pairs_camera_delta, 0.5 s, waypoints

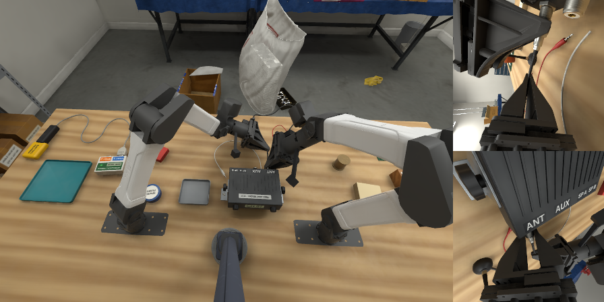R 146 56 665, -52 37 77, -85 -35 -40, 17. L 147 -8 711, 94 33 12, -30 56 78, 4. Camera 634, 0 -57 -82

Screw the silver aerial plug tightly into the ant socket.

R: position x=-1 y=+0 z=+0 rotation rx=+1.0 ry=+29.3 rz=-20.3 grip=-5 | L: position x=+0 y=+0 z=+0 rotation rx=+0.0 ry=-0.1 rz=-0.1 grip=-2
